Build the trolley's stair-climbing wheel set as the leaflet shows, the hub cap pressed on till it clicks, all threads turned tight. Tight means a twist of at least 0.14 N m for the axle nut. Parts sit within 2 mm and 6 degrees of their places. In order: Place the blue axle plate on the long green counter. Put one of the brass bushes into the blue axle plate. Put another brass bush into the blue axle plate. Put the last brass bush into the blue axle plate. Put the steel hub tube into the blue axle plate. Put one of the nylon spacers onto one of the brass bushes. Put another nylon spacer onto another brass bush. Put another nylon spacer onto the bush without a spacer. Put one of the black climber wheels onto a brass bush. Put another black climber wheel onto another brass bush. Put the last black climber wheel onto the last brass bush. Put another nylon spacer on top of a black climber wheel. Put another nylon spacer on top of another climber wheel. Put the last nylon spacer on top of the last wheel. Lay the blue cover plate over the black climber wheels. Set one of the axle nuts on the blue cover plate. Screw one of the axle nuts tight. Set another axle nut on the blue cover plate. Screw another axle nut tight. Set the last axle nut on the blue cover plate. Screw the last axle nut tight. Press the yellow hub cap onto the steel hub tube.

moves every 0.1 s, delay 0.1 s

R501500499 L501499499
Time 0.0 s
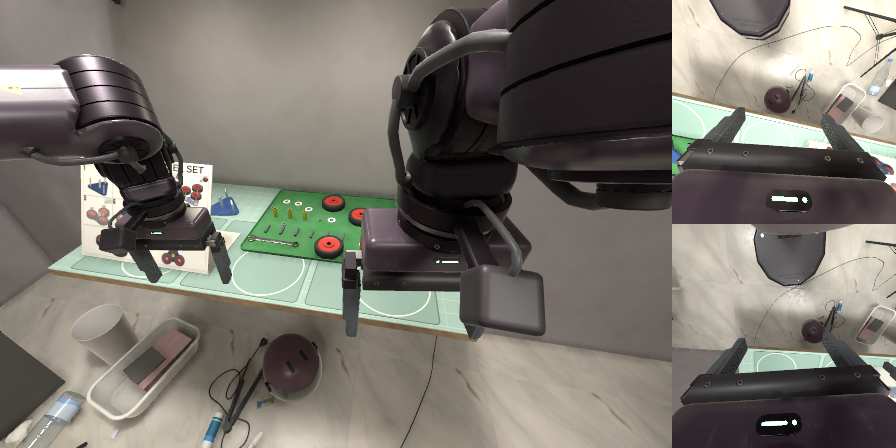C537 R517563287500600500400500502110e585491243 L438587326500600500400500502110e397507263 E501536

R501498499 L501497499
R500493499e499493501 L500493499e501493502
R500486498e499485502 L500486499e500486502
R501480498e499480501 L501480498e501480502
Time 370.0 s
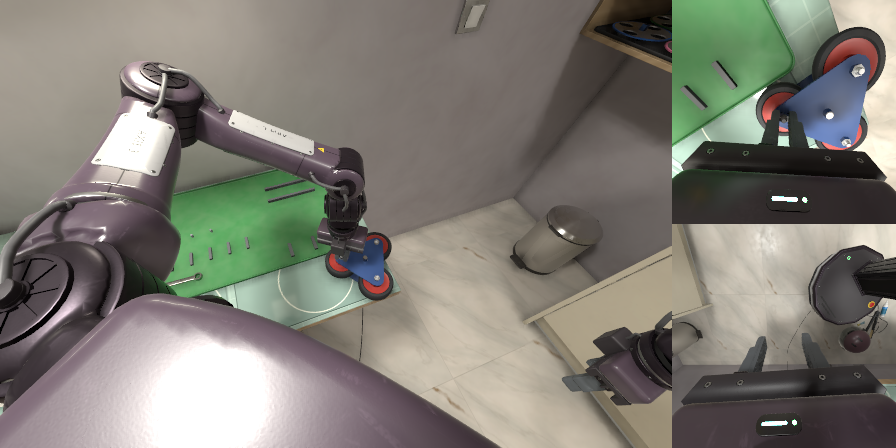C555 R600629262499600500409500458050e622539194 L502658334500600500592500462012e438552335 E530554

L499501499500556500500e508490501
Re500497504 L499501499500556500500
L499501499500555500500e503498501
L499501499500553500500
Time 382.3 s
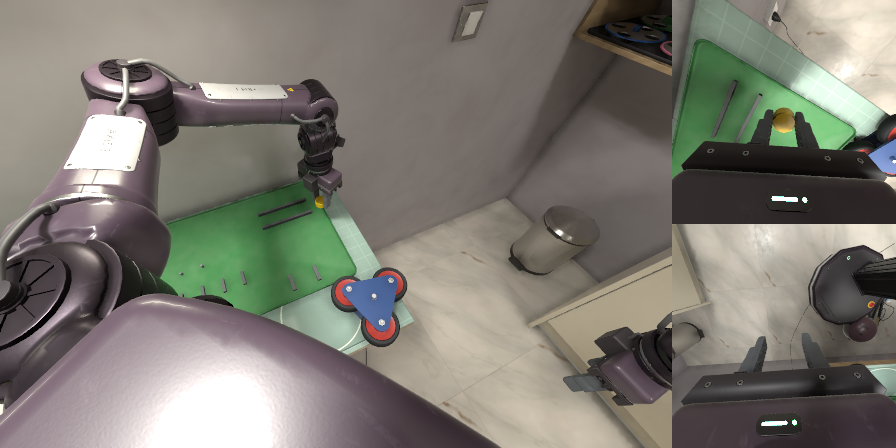C555 R600628261499600500409500458050e622539194 L489646368500600500576500435030e429551333 E530554

Re500498503 L524498452e511493503
L524498453e513495504
Re500500503 L524498452
L525498452
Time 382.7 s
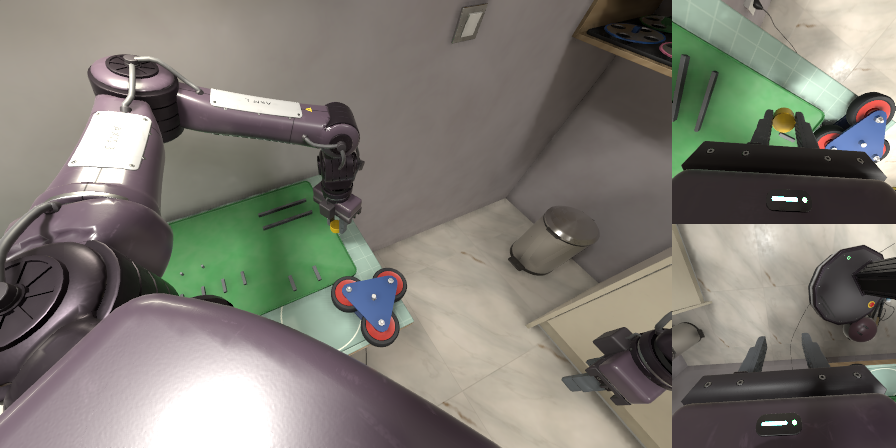C555 R600629262499600500409500458050e622539194 L500646347500600500576500436030e432550334 E530554

L524498452e524500505
L525497453500500500500e531491505
L524498452e534494504
L523498452e537497502
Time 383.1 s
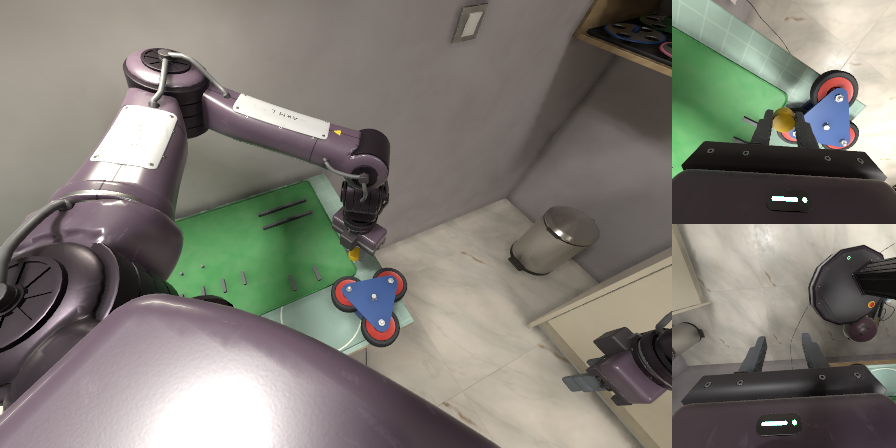C555 R600629261499600500409500458050e622538194 L512644326500600500576500436030e442549336 E530554

L523499455e540492500
L518506463e537496498
L512511474e526505498
L505513486e513511499
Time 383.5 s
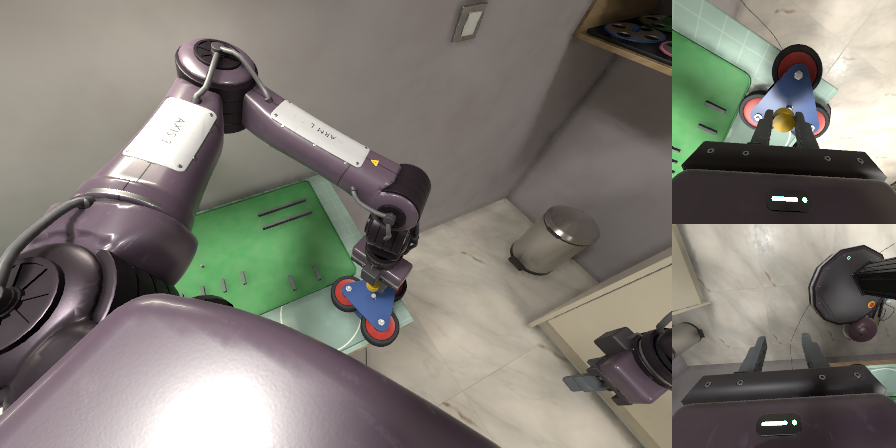C555 R600629262499600501409500458050e621539194 L520646308499600500576501435030e458546336 E530554

L500514496e504511500
L498512500e502508500
L499509500e502506500
L499505500e502503500
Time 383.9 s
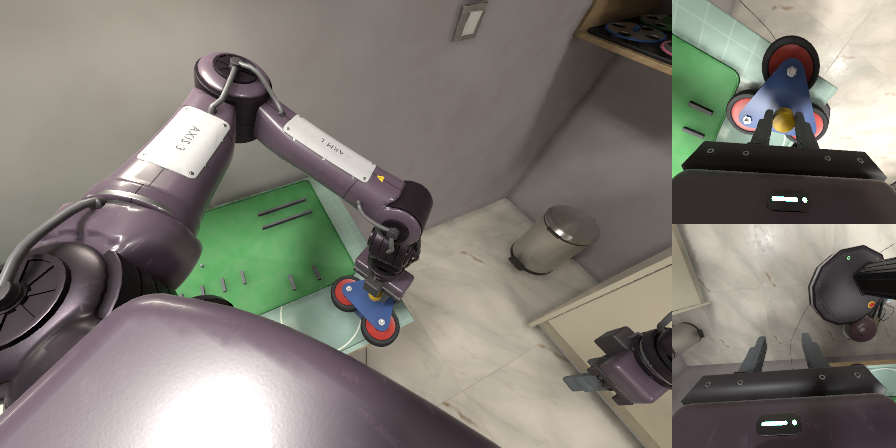C555 R600628262499600500409500458050e622539194 L522652306500600500576500436030e462551336 E530554

hold
L499499500
hold
hold
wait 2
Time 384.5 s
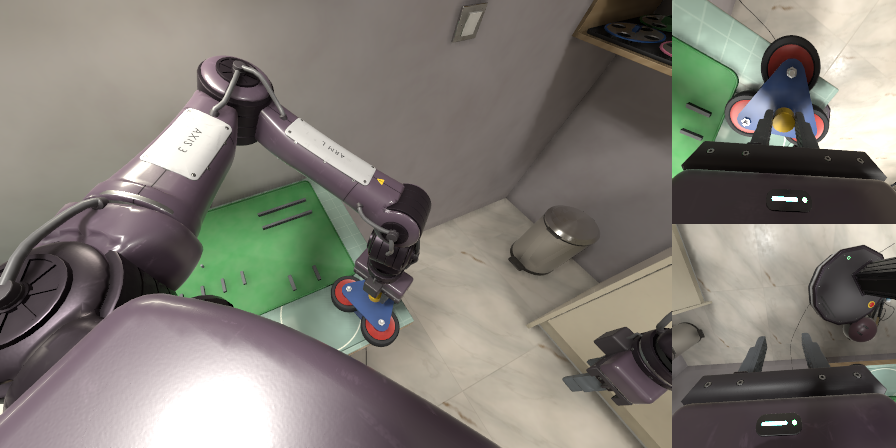C555 R600629261499600500409500458050e621539194 L522653306500600500576500436030e462551336 E530554

L499500501
hold
hold
L498499499
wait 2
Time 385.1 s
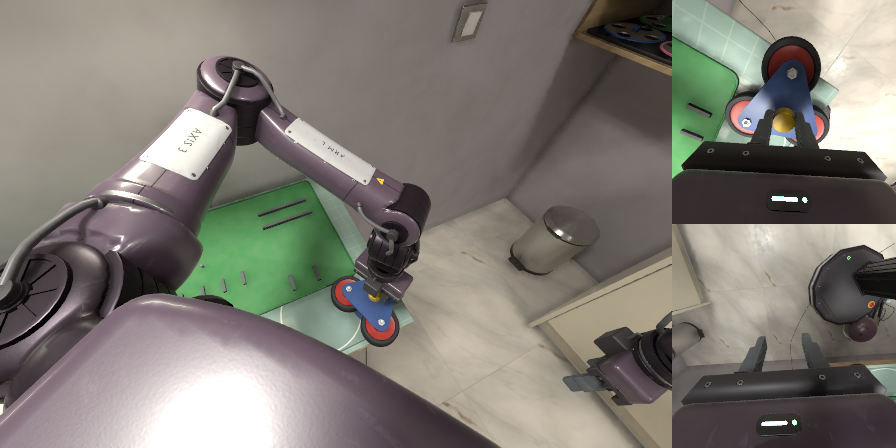C555 R600629261499600500409500458050e621539194 L521653306500600500576500436030e462551336 E530554

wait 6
L498502500
L497504501
L498504501
L499503501
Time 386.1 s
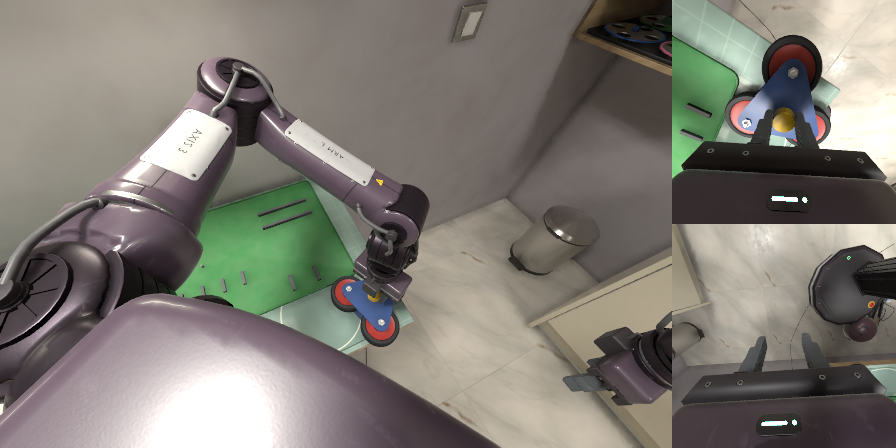C555 R600629262499600500409500458050e621539194 L521654306500600500576500435030e462552336 E530554

L498502500
L498501500
L498501499
hold
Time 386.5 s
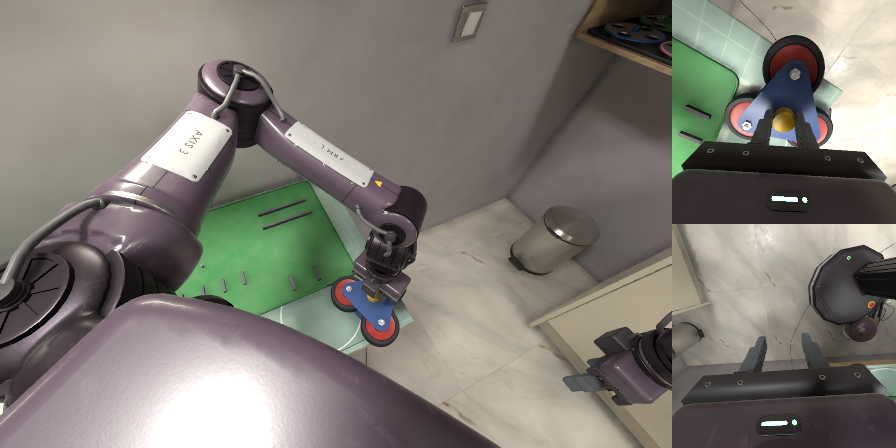C555 R600629261499600500409500458050e621539194 L521655307500600500576500435030e462553336 E530554

L500500498
L500500499
L500500500
L499500501
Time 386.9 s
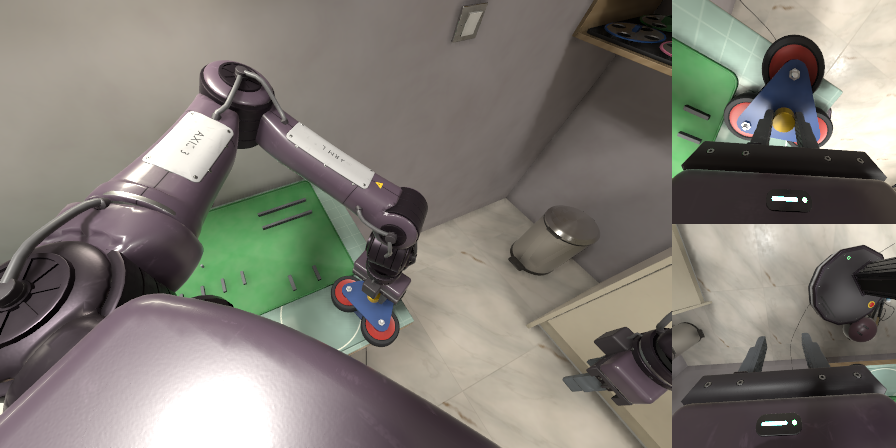C555 R600629261499600500409500458050e621539194 L521655307500600500576500436030e462553336 E530554

L499501500
L498502499
L498502499
hold
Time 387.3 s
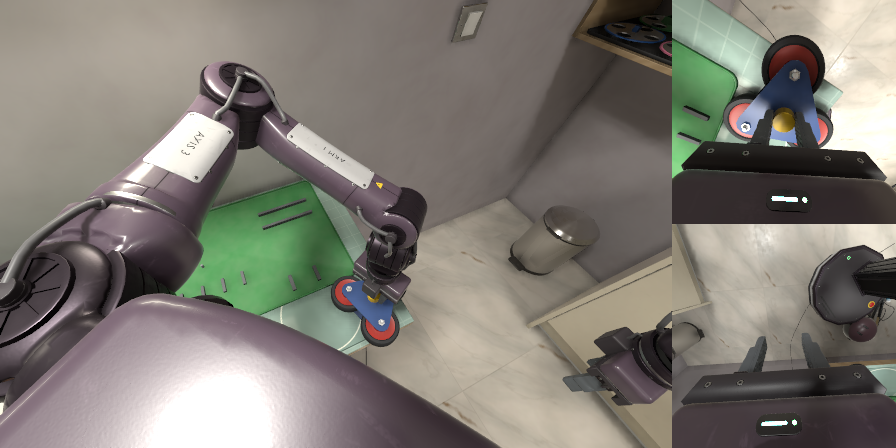C555 R600629262499600500409500458050e622539194 L521656307500600500576500436030e462553336 E530554

hold
hold
L499502499
L499504500
L499505500
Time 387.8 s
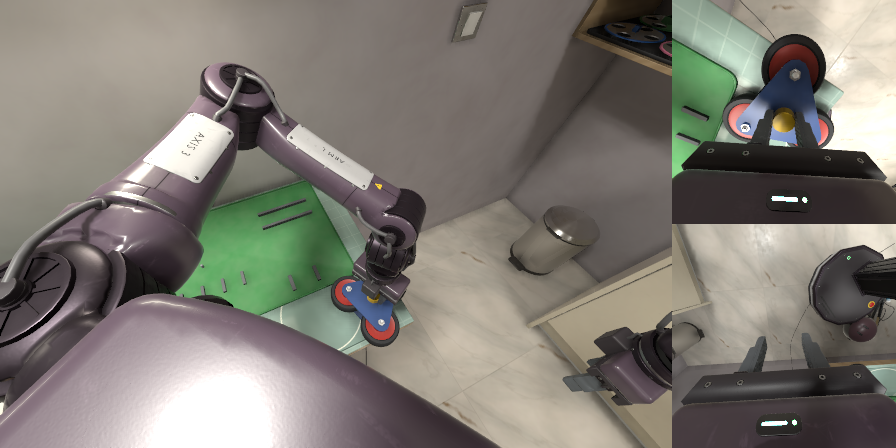C555 R600629262499600500409500458050e621539194 L521657307500600500576500436030e462554336 E530554

L499506500
L499507500
L499508499
hold
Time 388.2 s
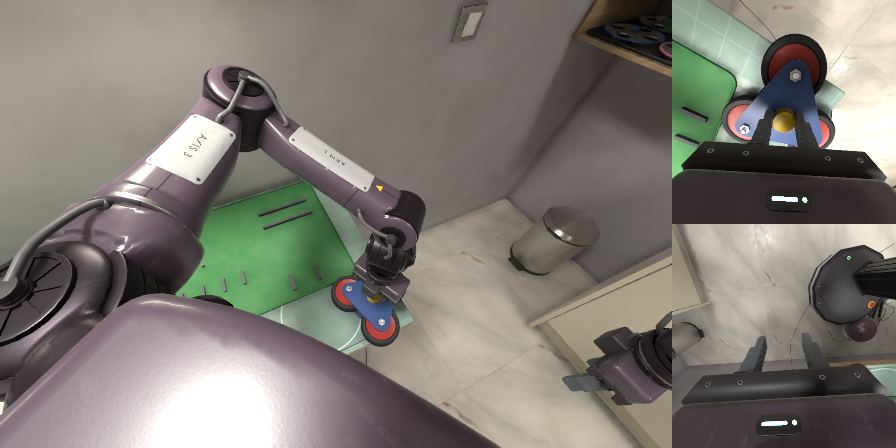C555 R600629262499600501409500458050e622539194 L521658307500600500576500435030e463554336 E530554

hold
hold
L499504499
L499501499
L499498499
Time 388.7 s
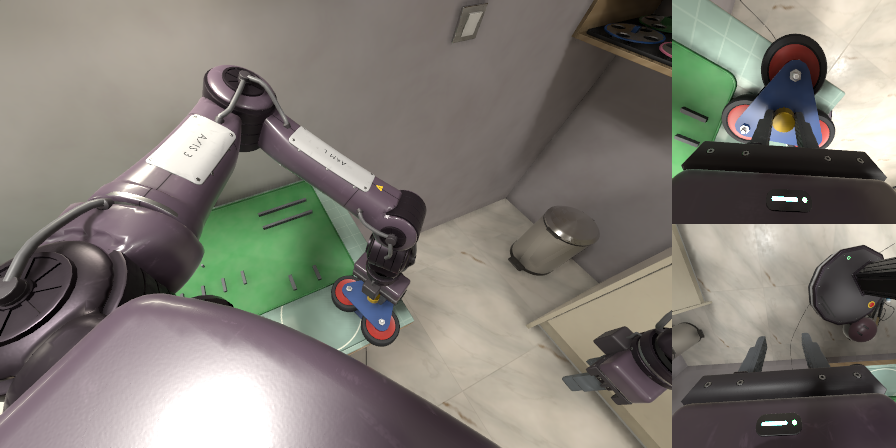C555 R601629262499600500409500458050e622539195 L521657307500600500576501435030e463554336 E530554

L499497499
L499496499
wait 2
L499496499500500500520
hold
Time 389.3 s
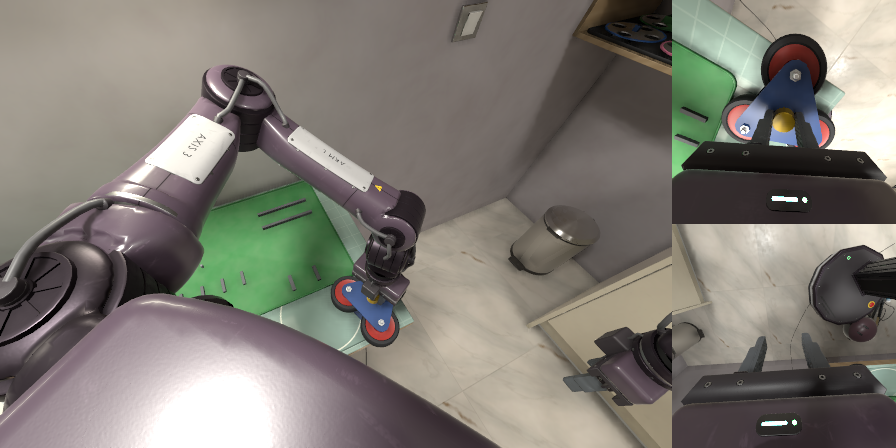C555 R600628261499600500409500458050e621539193 L521657306500600500576500436030e462554335 E530554

hold
hold
hold
hold
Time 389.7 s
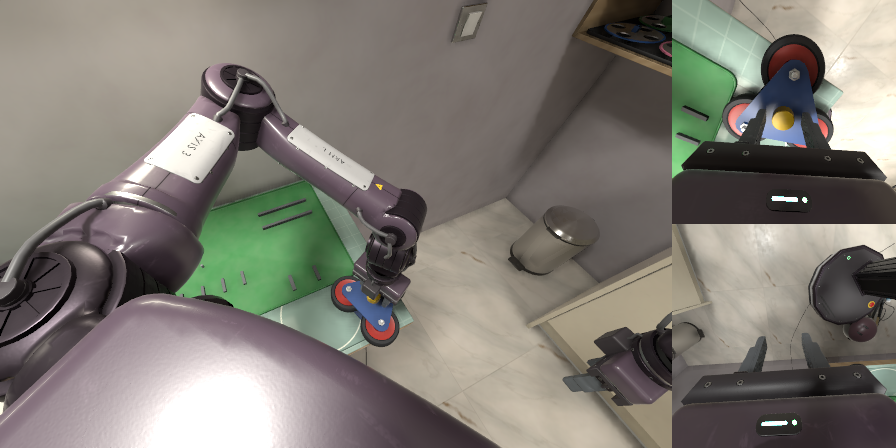C555 R600629262499600501409500458050e621539194 L521656307500600500576500435050e462554336 E530554

hold
hold
hold
L499487500
L497473501
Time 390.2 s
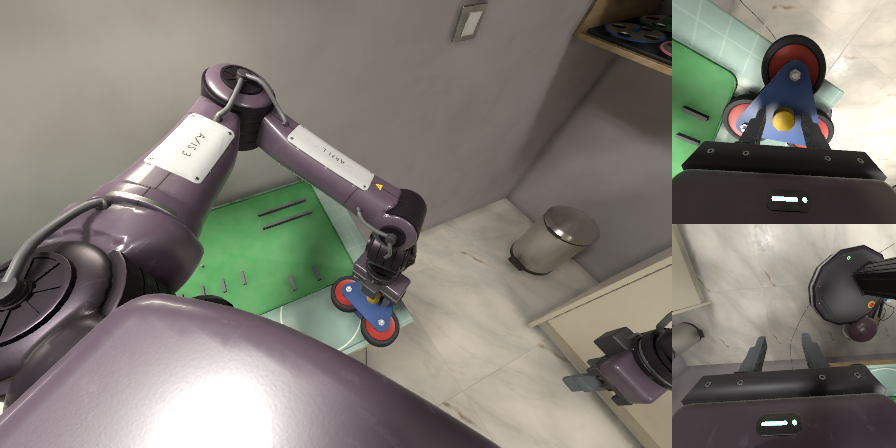C555 R600629261499600500409500458050e621539194 L521657307500600500576500436050e462554336 E530554

L488464506
L478463512
L468473519e457481500
L459485524e452487496
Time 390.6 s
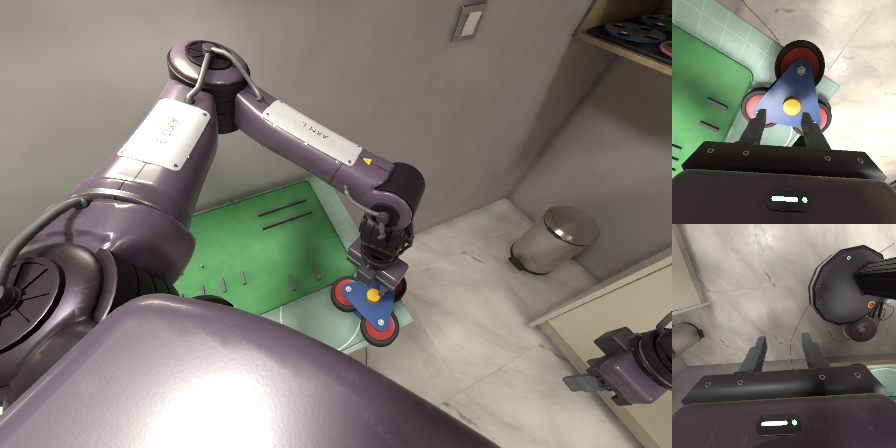C555 R600629262499600501409500458050e621539194 L516642310500600500577500436050e453546336 E530554

L456490526
L456491526
L457491525
L460492524
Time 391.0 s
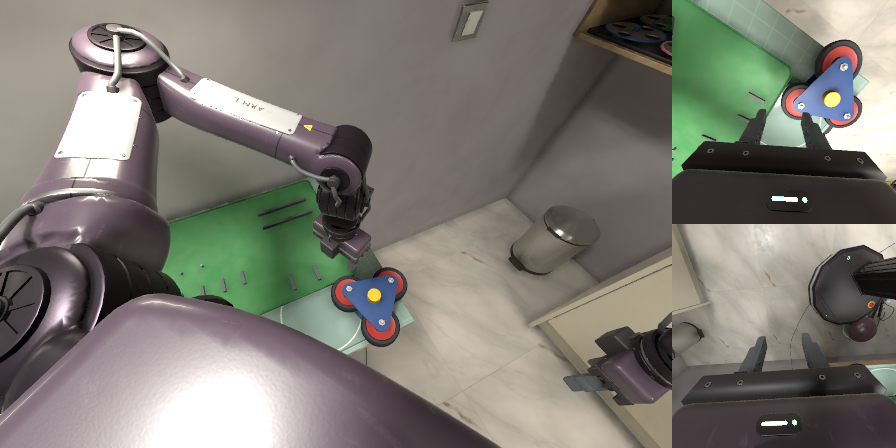C555 R600628261499600500409500458050e622539194 L498636321500600500576500436050e430542333 E530554

L469494519
L478496512
L489497506
hold
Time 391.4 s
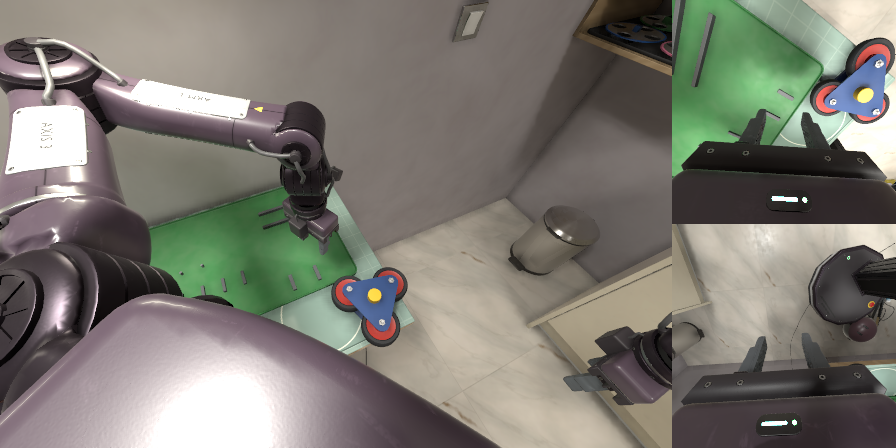C555 R601628262499600500409500458050e622539194 L485634330500600500576500435050e415543326 E530554

hold
hold
hold
hold
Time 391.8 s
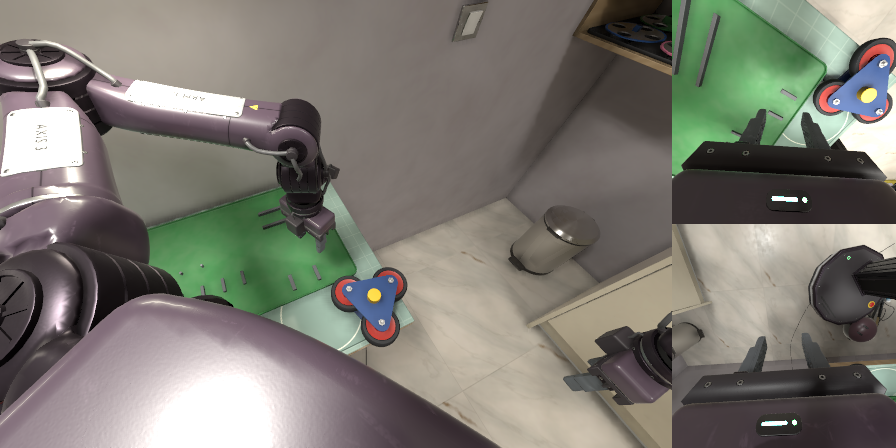C555 R600628262499600500409500458050e622539194 L484633330500600500576500436050e414543326 E530554

hold
hold
hold
hold
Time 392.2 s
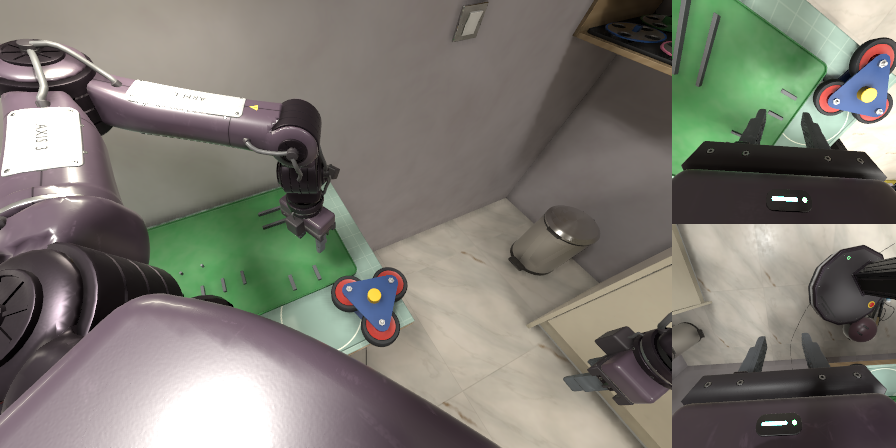C555 R600628262499600500409500458050e622539194 L484633330500600500576500436050e414543326 E530554

hold
hold
hold
hold
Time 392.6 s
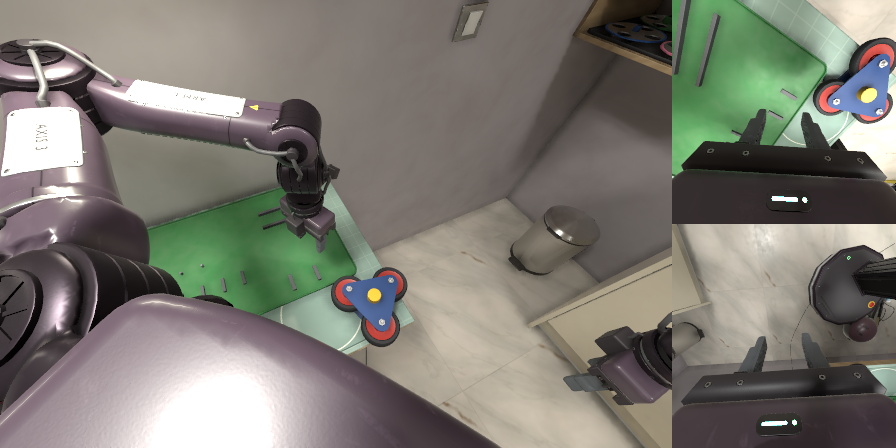C555 R600628262499600500409500458050e622539194 L484633330500600500576500436050e414543326 E530554

done
